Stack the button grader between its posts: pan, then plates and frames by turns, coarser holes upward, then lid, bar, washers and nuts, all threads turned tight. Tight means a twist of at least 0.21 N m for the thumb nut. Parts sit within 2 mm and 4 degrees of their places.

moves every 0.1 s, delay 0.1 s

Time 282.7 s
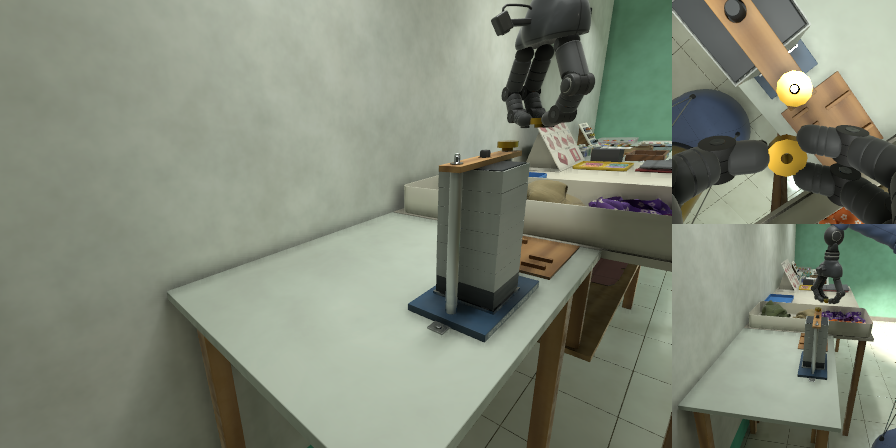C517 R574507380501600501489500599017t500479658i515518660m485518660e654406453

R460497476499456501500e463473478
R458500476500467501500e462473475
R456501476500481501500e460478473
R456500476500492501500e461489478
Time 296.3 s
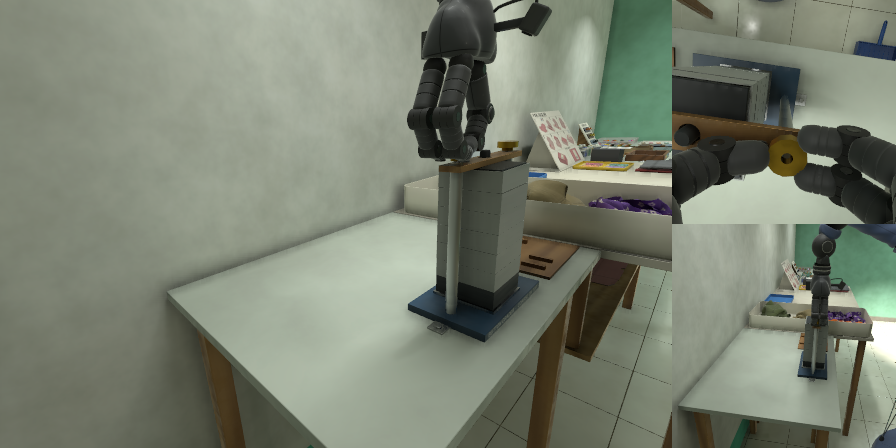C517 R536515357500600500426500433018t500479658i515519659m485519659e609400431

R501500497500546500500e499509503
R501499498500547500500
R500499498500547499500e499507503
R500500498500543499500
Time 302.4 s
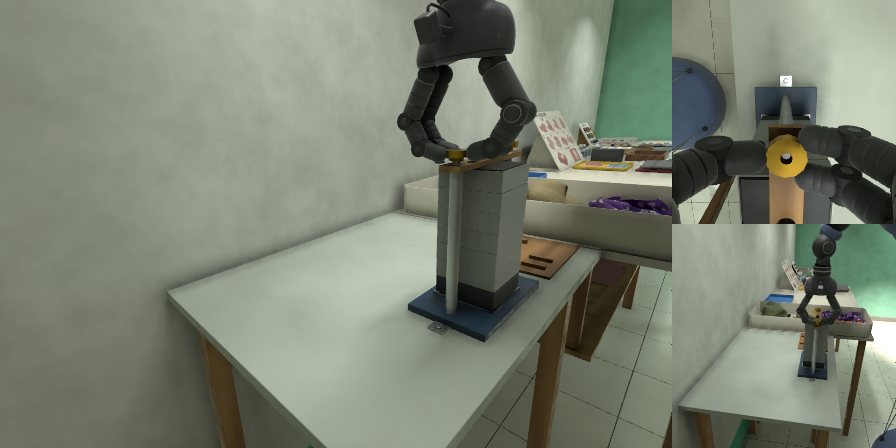C517 R536515356500600499441501581019t500477658i515519660m485519659e612376417

R501499499500546500500i500494498e500511509
R501498499500547500500m500496499
R501498499500547500500e499511508
R501499499500547500500t500505498m500497499
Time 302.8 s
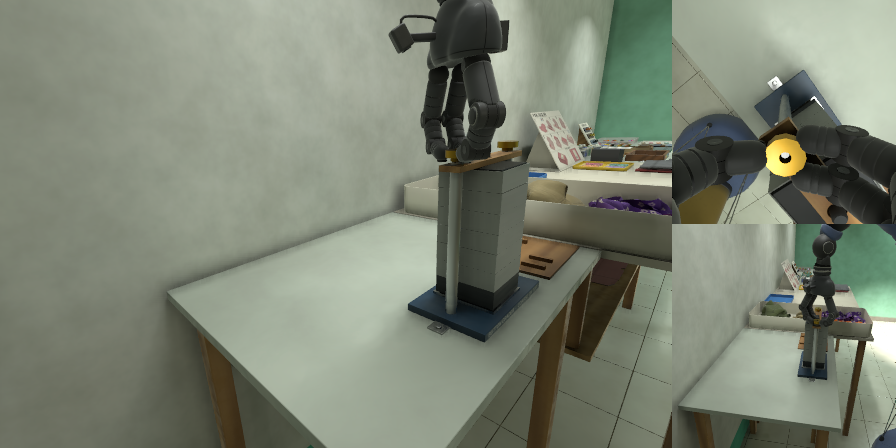C517 R536515356500600500505500600018t500477658i515518660m485516659e612379419

R501498499500548500500i500496498e500511508
R502499499500548500500
R502499499500547500500e499511508
R502499499500547500500
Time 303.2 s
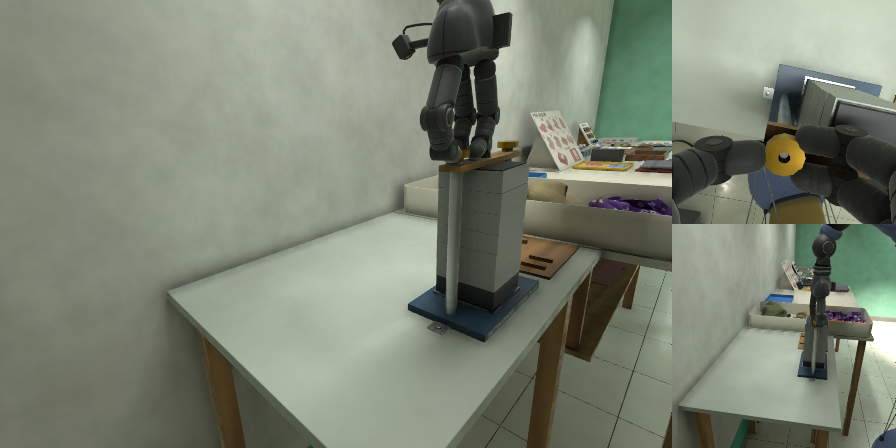C517 R536515356500600500570500571018t500477658i515517660m485516659e612384422

R502499499500547500500e499510506
R502499499500548500500
R502498499500548500500
R502499499500547500500e499510506
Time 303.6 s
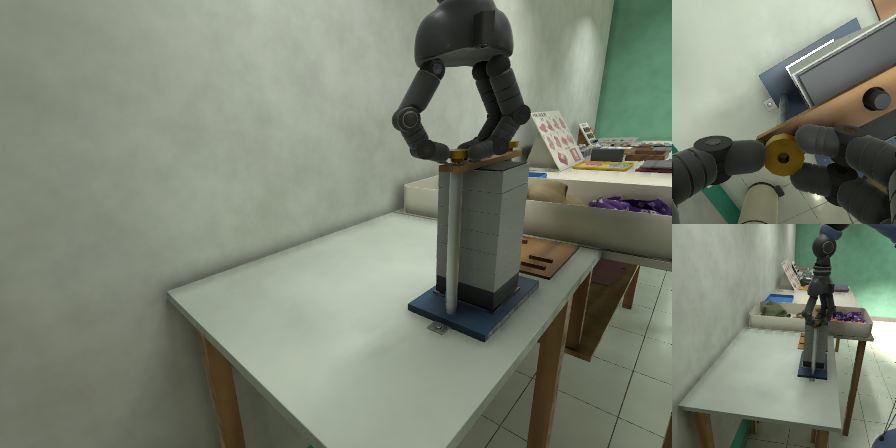C517 R536515356500600500600500497018t500476658i515517660m485516659e611389426

R502499499500547499500
R502498499500547499500
R502499499500548500500e500510506
R503499499500548500500
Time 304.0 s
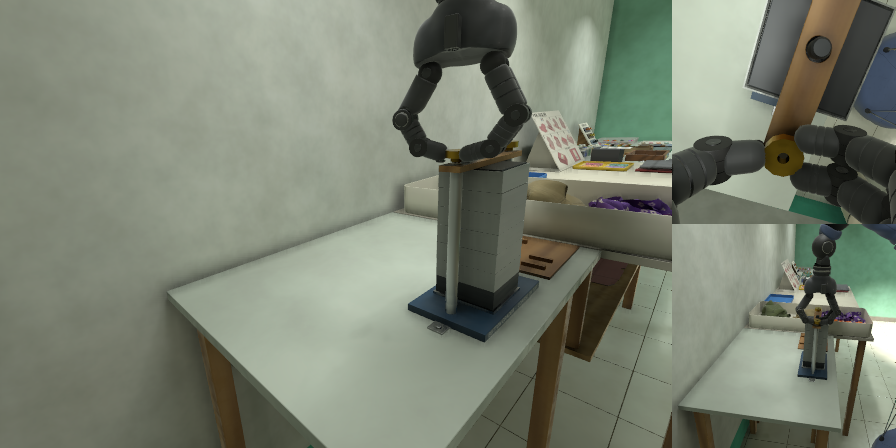C517 R536515356500600500579500439018t500476658i515517659m485516659e610391427

R502498499500547500500
R502499499500547500500e499509504
R502499498500547500500
R502498498500547500500
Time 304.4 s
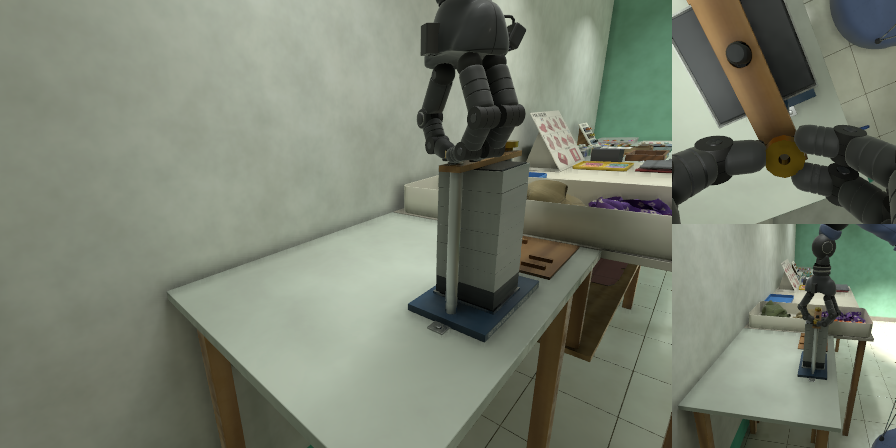C517 R536515356500600500517500401017t500477658i515517659m485517659e610394429

R502499499500547500500e500509505
R502499498500547500500
R502498498500547500500e499509504
R502499498500547500500
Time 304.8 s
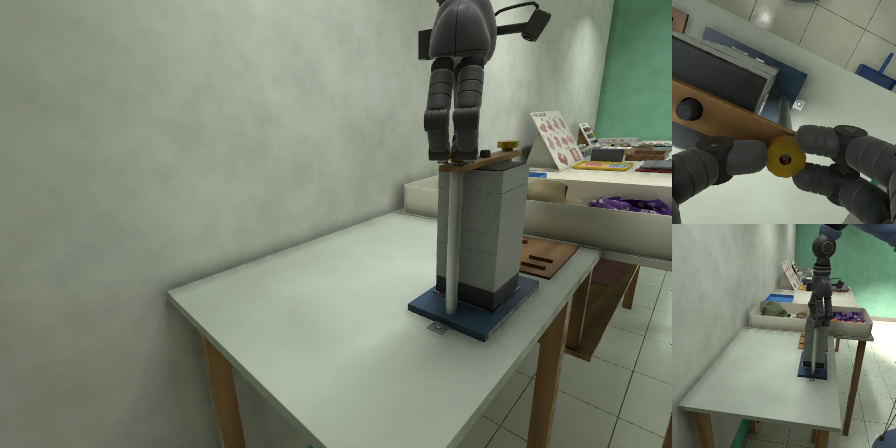C517 R536515356500600500447500415017t500477658i515517659m485517660e610398430

R502499498500548500500e499510504
R501499498500547500500
R501499498500547500500e500508504
R501498498500547500500
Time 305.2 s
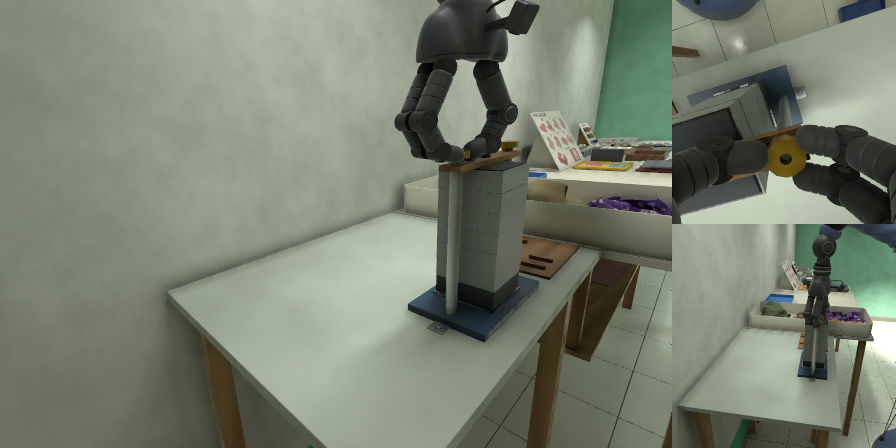C517 R536515356500600500404500471017t500478658i515517660m485517660e609401432

R501498499500544500500e500508504
R501499499500527500500
R501499499500509500500
hold
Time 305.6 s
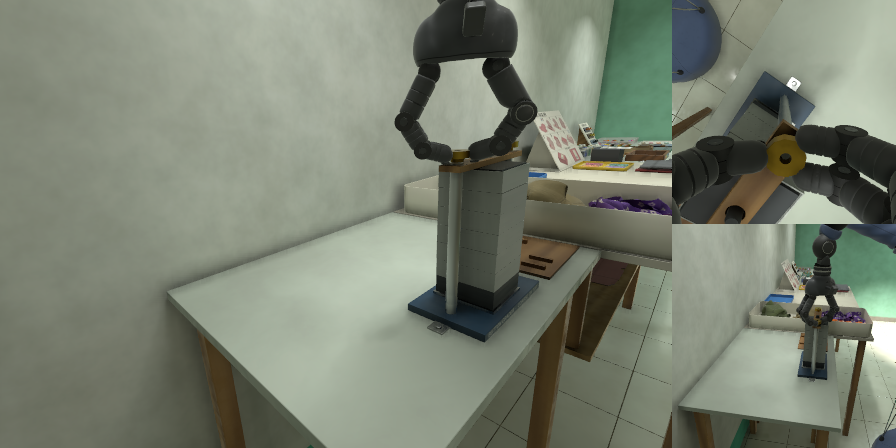C517 R536515356500600500405500531017t500478658i515517660m485517660e608404433

hold
R501498499500497500500t500503499i500498500m500498500e502496499
R501497499500493500500t500499500i500499500m500499500e503488496
R501497499500487500500t500498500i500501500m500502500e504484494
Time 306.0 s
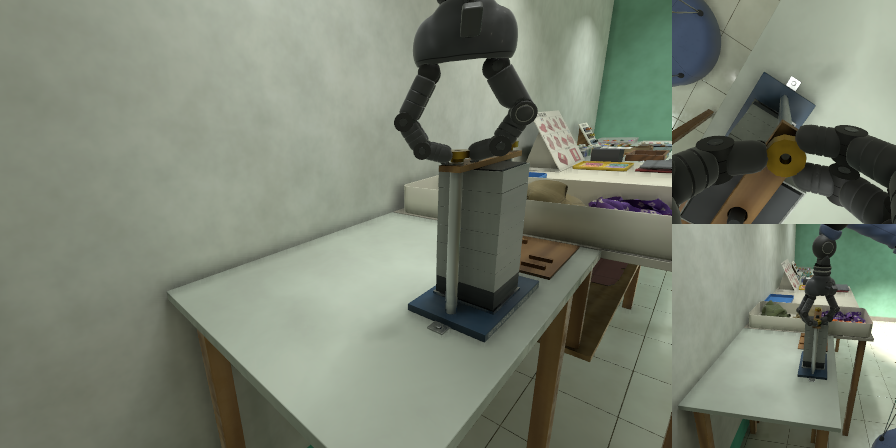C517 R536515356500600500404500529018t500477658i515518660m485517660e609401432

R501497498500480500500t500497500i500503500m500503500
R501497498500468500500t500497499i500504499m500504499e503493498
R501497499500458500500t500493500i500509499m500509500
R501498498500454500500t500495500i500509499m500510500e502494499
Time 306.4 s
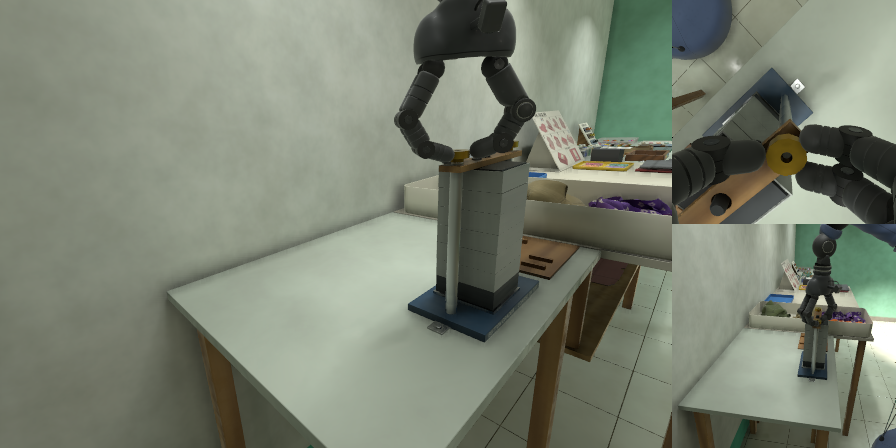C517 R536515356500600500401500490025t500474658i515522660m485521660e610396430

R501499498500454500500i500506500m500507500
R500499499500453500500e501494498
R500499499500454500500m500499500
R501498498500454501500t500501500m500499500e502494497
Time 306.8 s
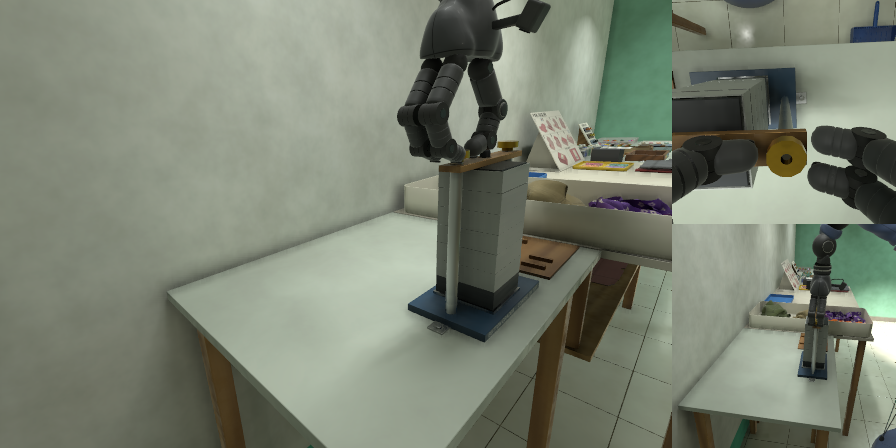C517 R537515356500600500425500433037t500469658i515529660m485529660e610394428

R501498498500454501500e502499500
R500498498500455500500
R500499499500455500500
R500499499500454500500
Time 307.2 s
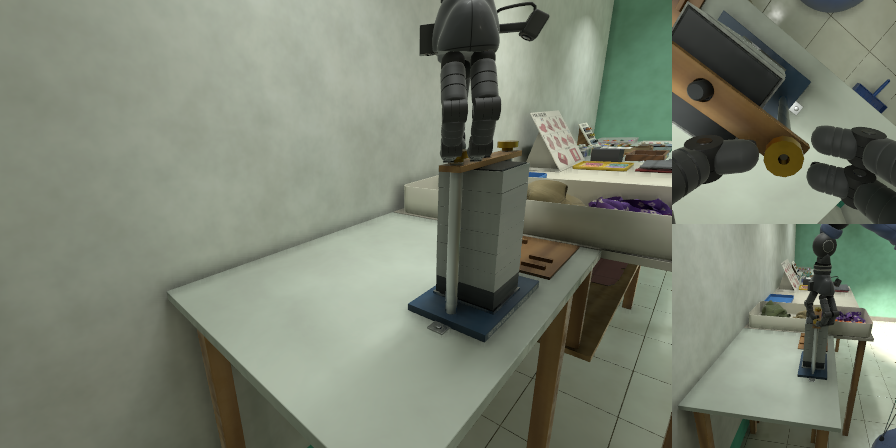C517 R537515356500600500486500401036t500470658i515529660m485528660e611392427

R501499499501454501500e501495497
R501498498501454501500
R501498498500454500500e501493496
R500499499500454500500
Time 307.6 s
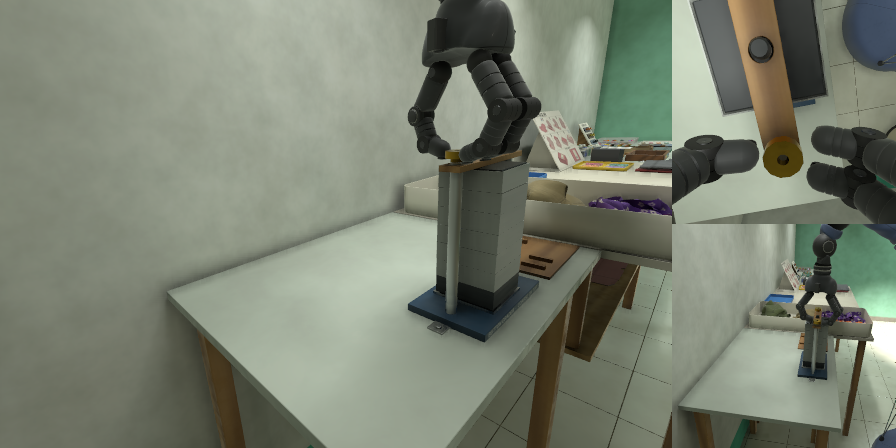C517 R537515356500600500554500416036t500470658i515529660m485528660e611389426

R500499499500454500500e501494497
R501498499500454500500
R501498498500454501500e502493496
R501499498500454501500
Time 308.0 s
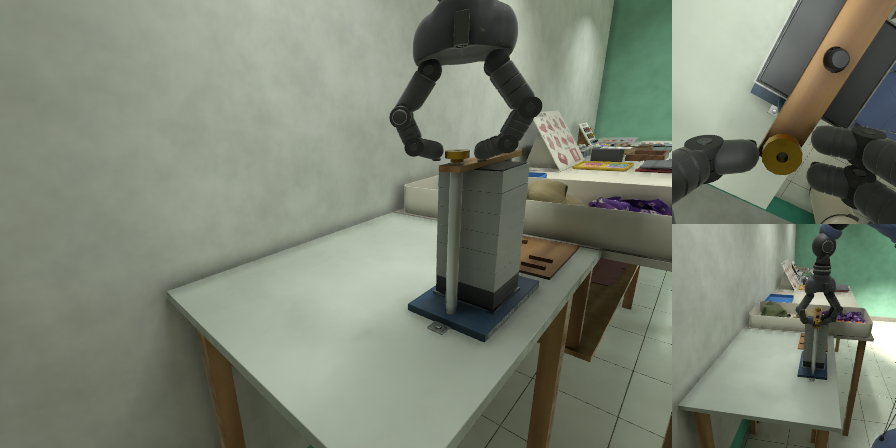C517 R536515356500600500596500472036t500470658i515529660m485528660e611385424

R501498498500453500500e500493495
R501498499501454500500
R500499499500454501500e501493495
R500499499500454500500
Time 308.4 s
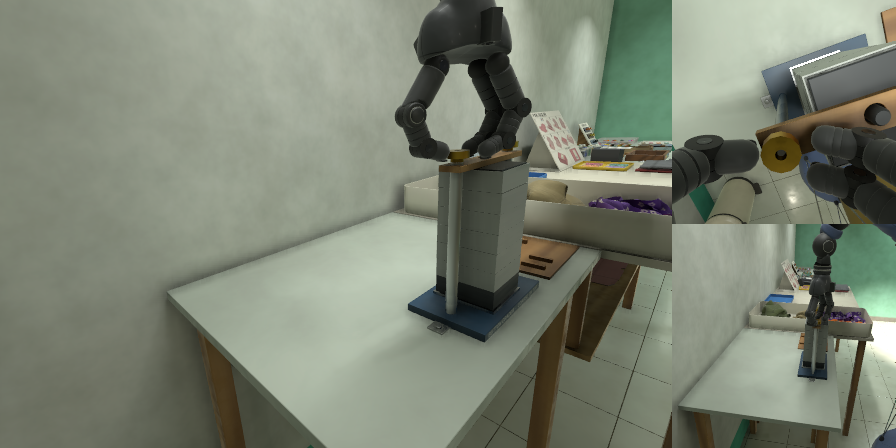C517 R537514356500600500591500542036t500470658i515529660m485528660e612381421

R501498499500454500500
R501498498500454501500e501493495
R501499499500454501500
R501499498500453500500e500493493
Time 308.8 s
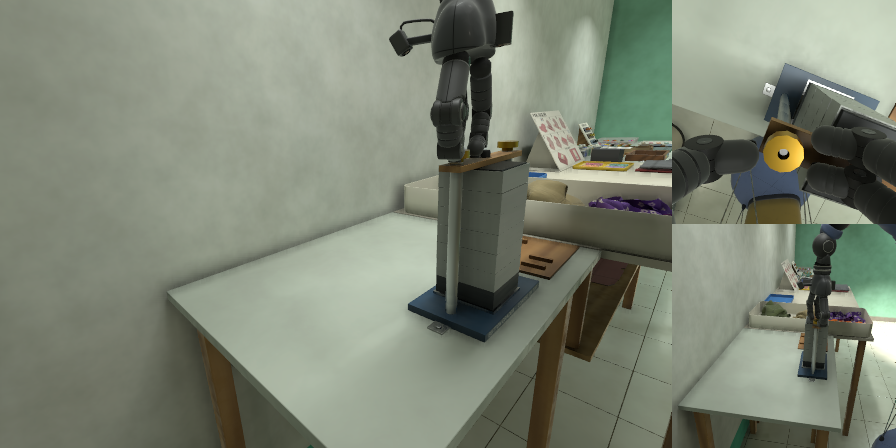C517 R537515356500600500542500591036t500470658i515529660m485528660e612377418

R500500498500454500500
R500500499500454500500e499493493
R501500499500454500500
R501499499500453501500
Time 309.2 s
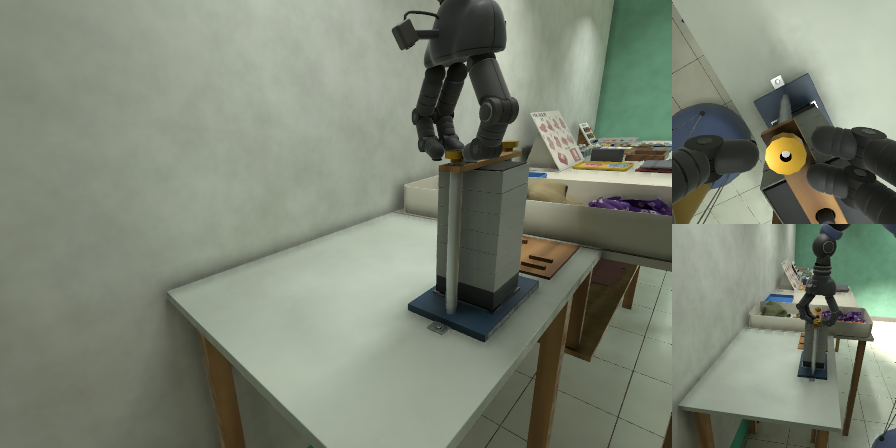C517 R536515356500600500471500596036t500470658i515529660m485528660e612373415

R501499498500453501500e500492492
R501499499500469500500
R501499498500488500500
hold
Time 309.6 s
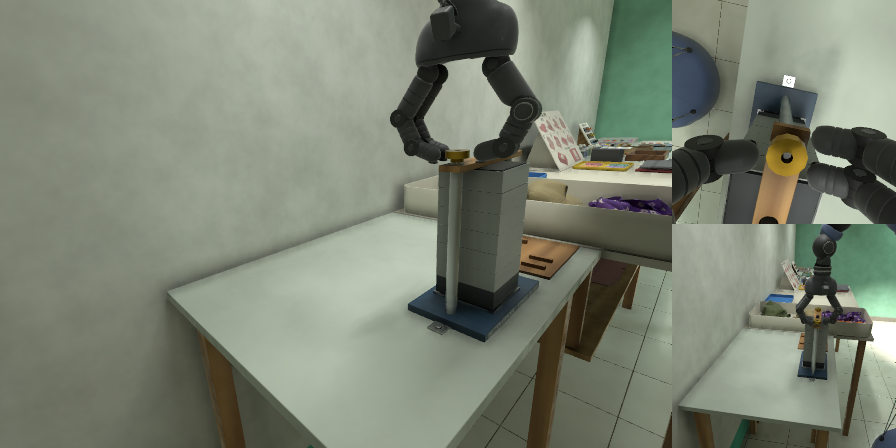C517 R536515356500600500421500561036t500470658i515529660m485528660e613370411

hold
R500499499500503500500t500502500i500498500m500498500e498507505
R500499499500506500500t500510500i500490500m500489500e498511509
R500499499500507500500t500511500i500489500m500489500e498514511
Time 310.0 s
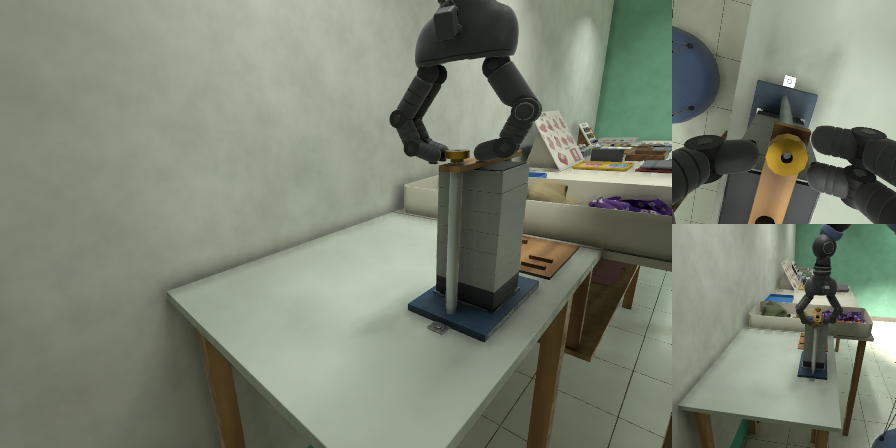C517 R536515356500600500421500561035t500471658i515529660m485528660e613370412

R501498498500507500500t500499500i500499500m500500499e498515511
R501498499501507500500t500499499i500502499m500502499e499514511
R500499499501508500500t500501497i500501498m500501498e498516512
R500499498500514500500t500506498i500496499m500496499e498519514
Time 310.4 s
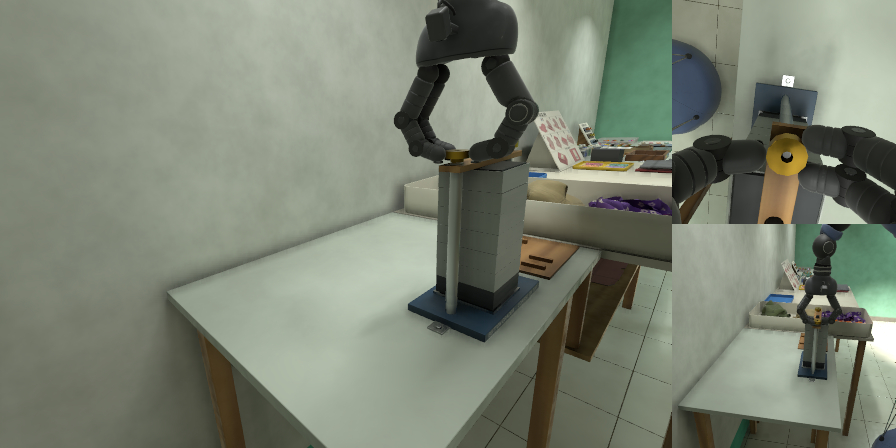C517 R537515356500600500427500569026t500475658i515523660m485523659e612375416

R500499499500523500500i500496499
R500499499500534500500t500505499m500496500
R500498499500543500500t500505499i500497500m500497500
R500499500500547500500e499510507
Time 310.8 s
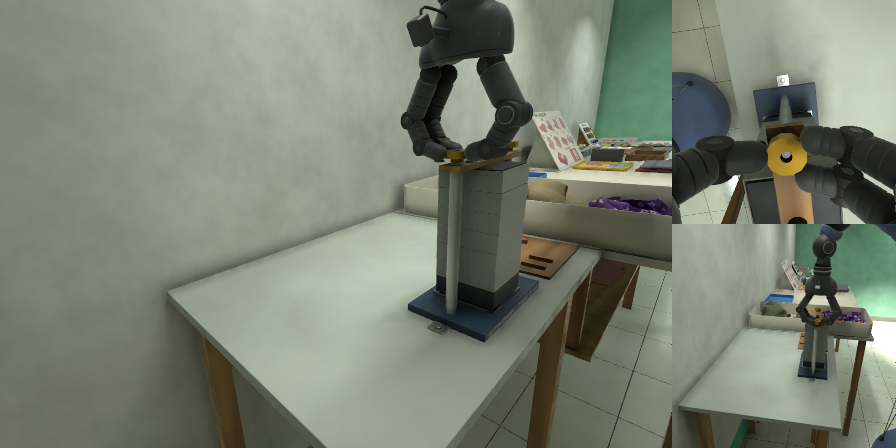C517 R536515356500600500455500589020t500478657i515520659m485519658e612381421

R500499500500548500500t500505498i500497499m500498499
R501499500500548500500t500506498i500497499
R501499500500548499500i500496499m500498500e499511507
R501499500500548499500
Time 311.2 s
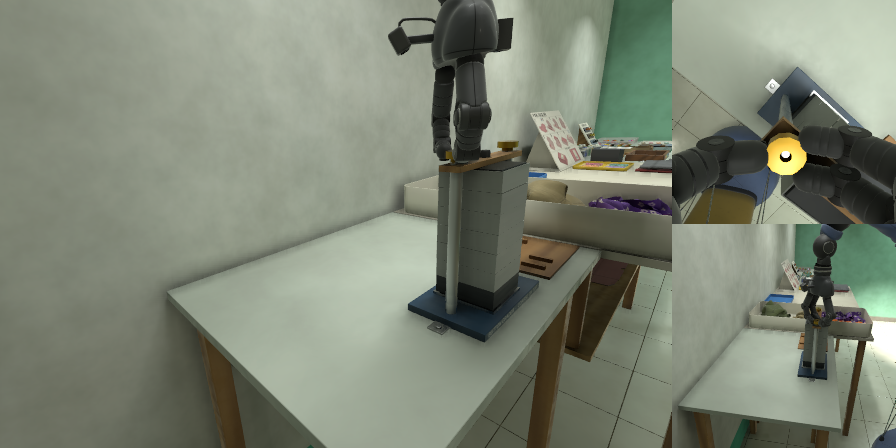C517 R536515356500600500526500597018t500478658i515520659m485518658e611386424

R501499500500548500500i500497499e500510506
R502499500500548500500
R502499500500548500500
R502500500500547500500e499509505
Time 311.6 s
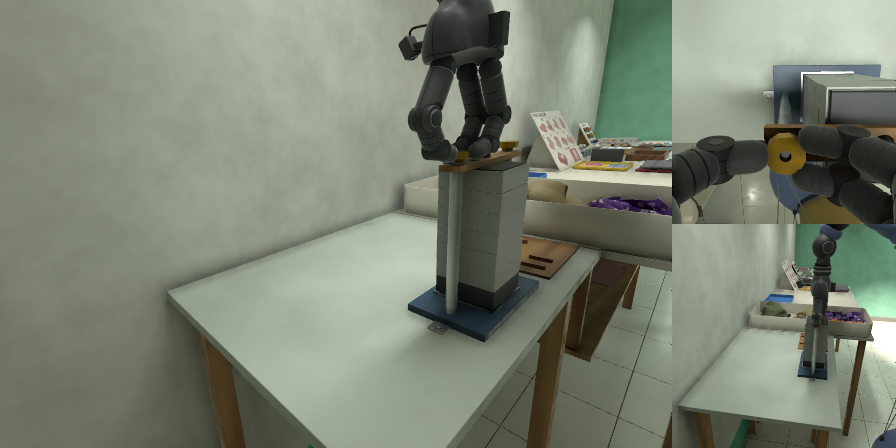C517 R536515356500600500584500555018t500478658i515519659m485517659e611389426

R502500500500547500500t500507497
R503499500500548500500
R503500500500546499500e500503502
R503500500500544499500e500498499
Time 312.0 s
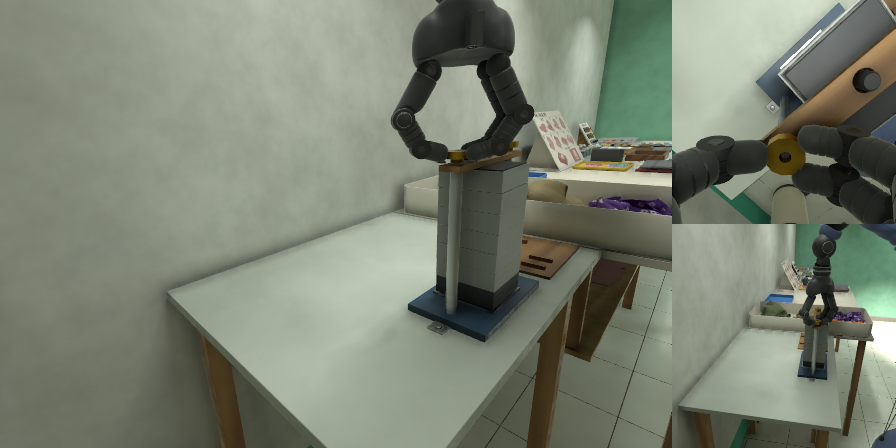C517 R536515356500600500599500485018t500478658i515519659m485517659e610393428

R503499499500545500500
R503499499500546500500e500509505
R504500499500547500500
R503499498500547500500
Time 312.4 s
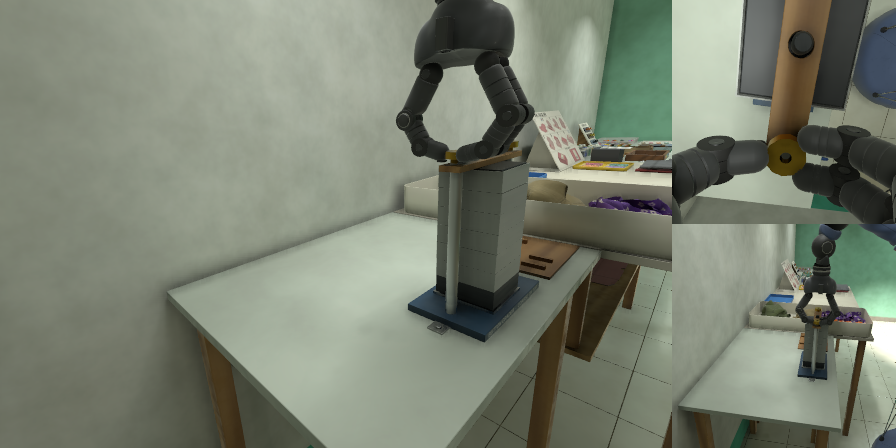C517 R536515356500600500566500425018t500478658i515519659m485517659e610394428

R503499498500548500500e499509504
R503500498500548500500
R503499497500547500500e499509504
R502499497500547500500
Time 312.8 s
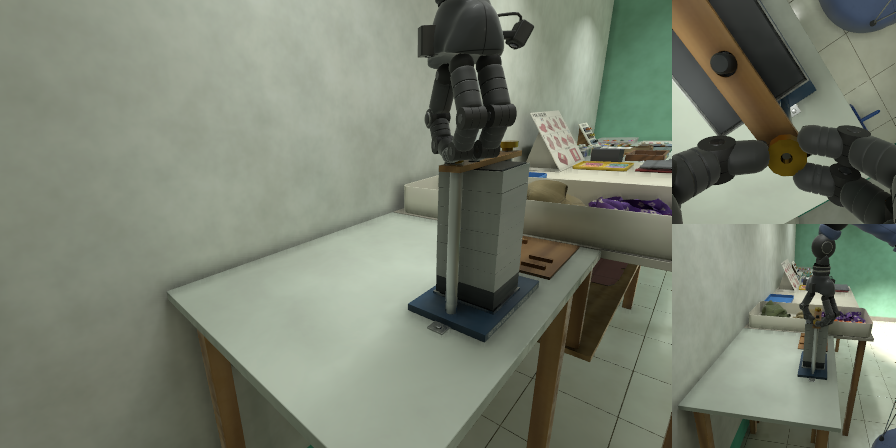C517 R536515357500600500499500400018t500479658i515519659m485518659e610397430

R502499497500547500500e499509504
R502499497500548500500
R502499497500548500500e498508502
R501499497500547500500
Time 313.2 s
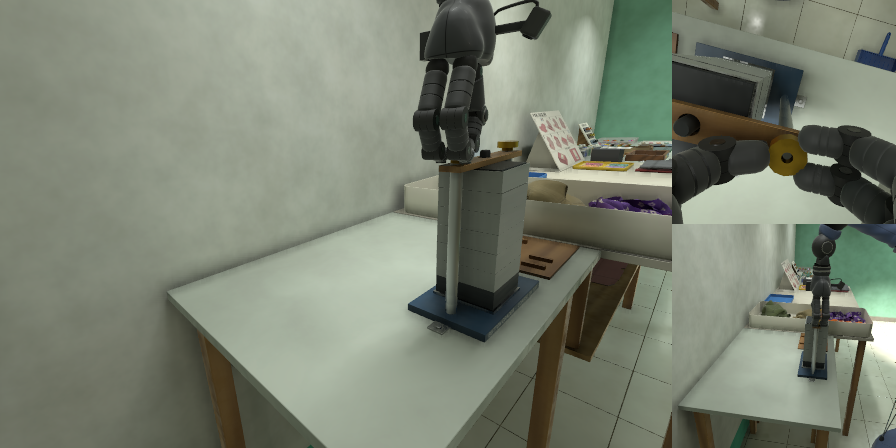C517 R536515357500600500426500432017t500479658i515519659m485518659e609401432

R501499497500547500500
R500499498500547500500e499508503
R500499498500548499500
R500499498500544500500e499507503
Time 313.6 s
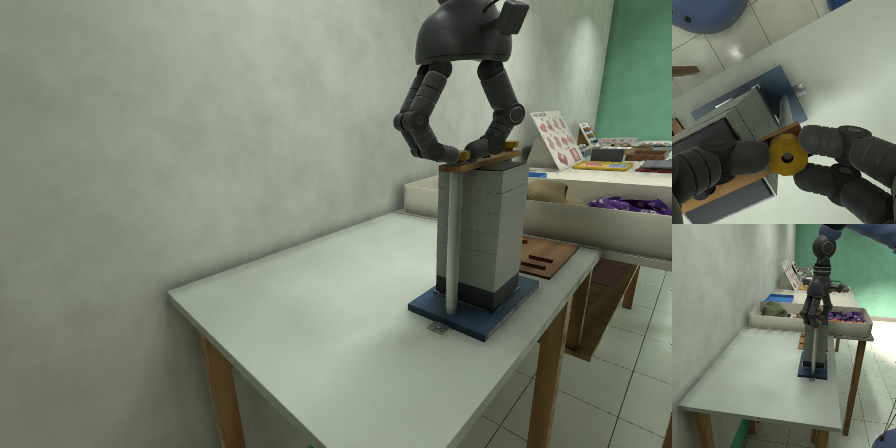C517 R537515356500600500401500489017t500479658i515519659m485518659e609404433

R500499499500527500500
R500499499
hold
hold
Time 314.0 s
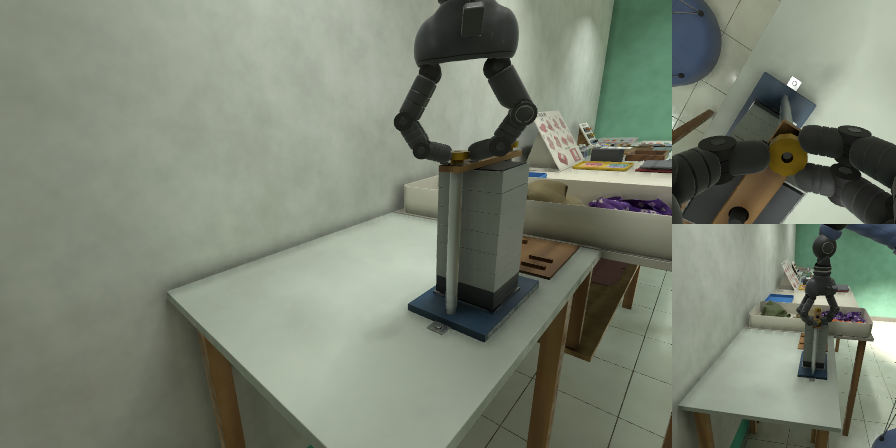C517 R537515356500600500405500531018t500479658i515519659m485518659e608405433

R500499499500497500500t500503498i500498499m500498499e502496499
R500498499500493500500t500500499i500499500m500499500e503489496
R500497499500487500500t500499500i500502500m500502500e503484494
R500497499500480500500t500498500i500503500m500503500
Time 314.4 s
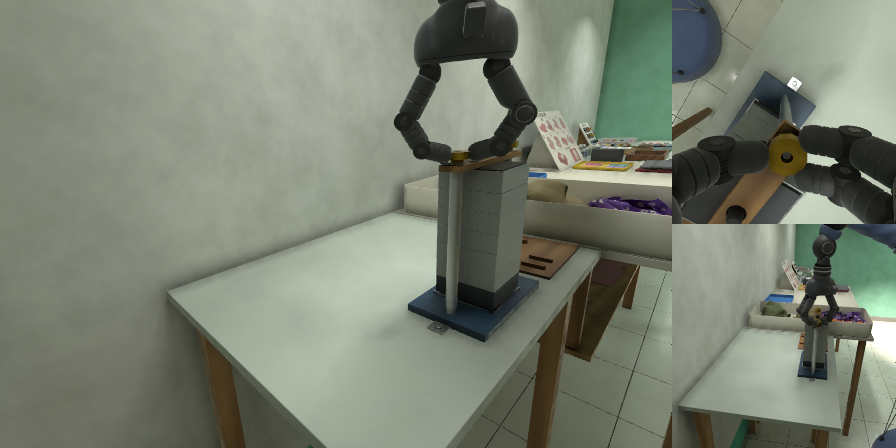C517 R537515356500600500404500527018t500478658i515520659m485518659e609402432

R500497498500468500500t500497500i500504500m500505500e502493497
R501498498500458500500t500493500i500507500m500509500
R501498498500454500500t500493500m500509501e502494498
R501498499500454500500t500495500m500506501
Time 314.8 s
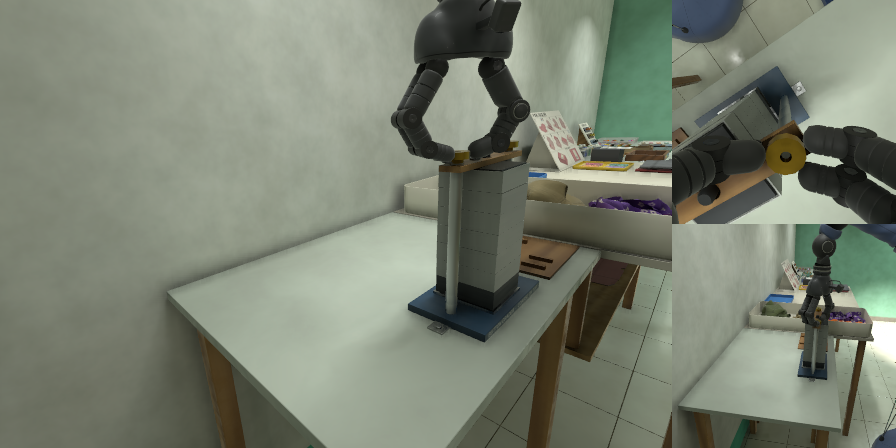C517 R536515356500600500404500472031t500472659i515525659m485525659e610397430

R500498499500453500500t500499500m500502500e501494498
R501499499500454500500i500501501
R501499498500454501500e501494497
R501499498500453501500
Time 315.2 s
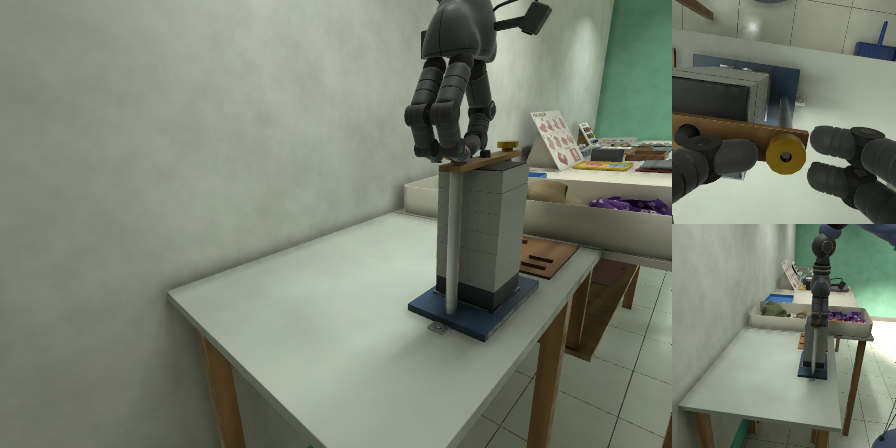C517 R536515356500600500438500421036t500470658i515528660m485529660e610394429

R500498499501454500500e501494497
R500499499501454500500e500500500
R500498498500455500500
R501499498500455500500
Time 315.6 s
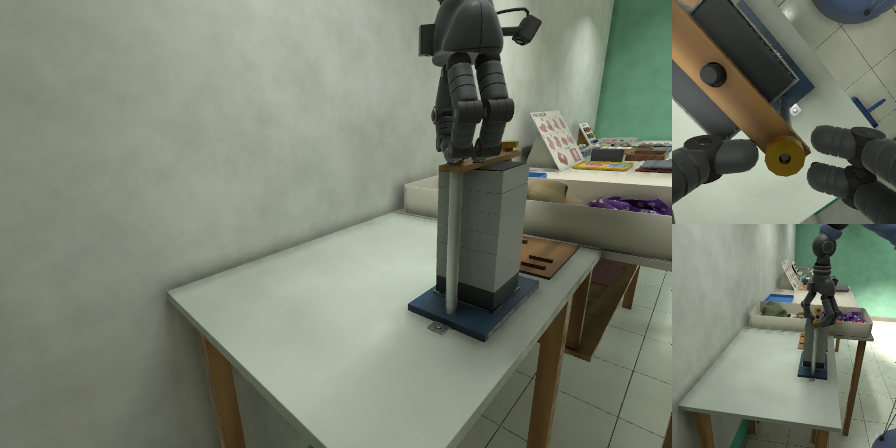C517 R536515356500600500505500400036t500470658i515529660m485529660e610392427

R501499498500455500500
R501498498500454500500e501494497
R500498499500454501500
R500499499500454501500e502493496
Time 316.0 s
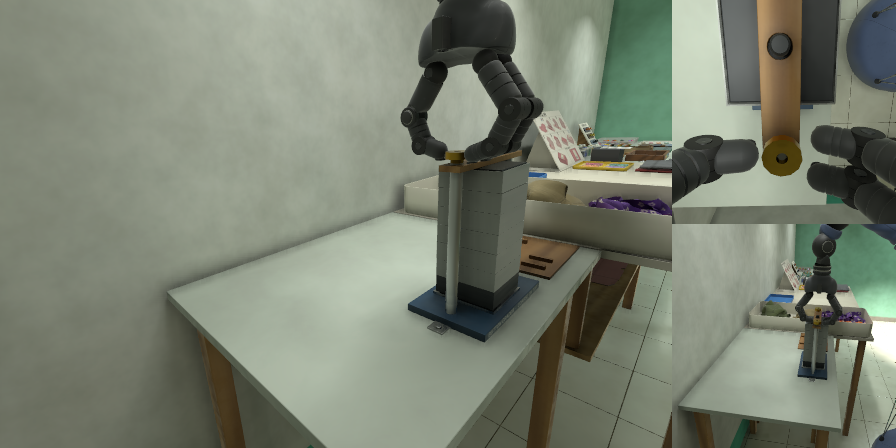C517 R536515356500600500575500434036t500470658i515529660m485529660e611389426

R501499499500454500500
R501498499501454500500
R500498499500454501500e501493496
R500499498500454501500
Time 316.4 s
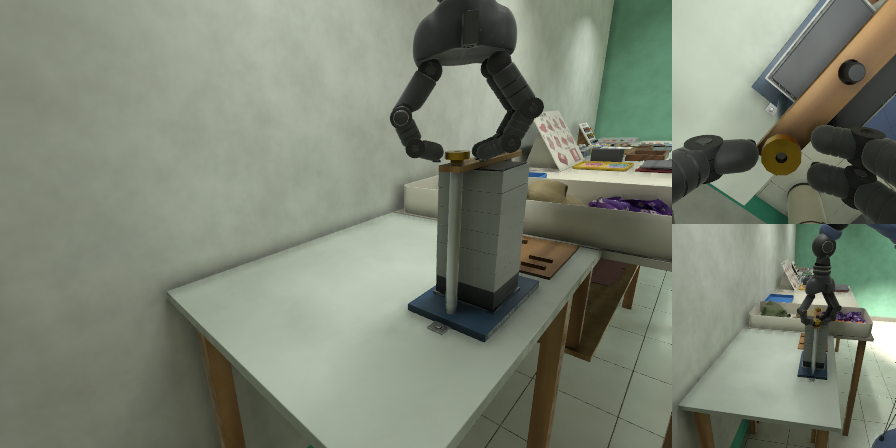C517 R536515356500600500599500490036t500470658i515529660m485529660e611387424

R501499498500453500500e500493495
R501499498500453500500
R501498499500454500500e501493496
R501498499500454501500
